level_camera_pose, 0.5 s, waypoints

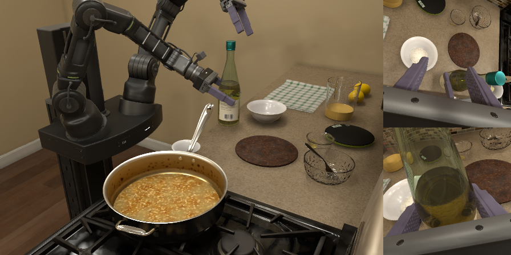R 144 446 1161, 83 46 -31, -35 0 -94, 77. L 187 234 1283, 33 79 -52, -56 -27 -78, 66. Camera 1483, -1 44 90, 100 2 0
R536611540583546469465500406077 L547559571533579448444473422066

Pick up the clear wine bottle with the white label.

R536610540583545468465499406066 L547559570
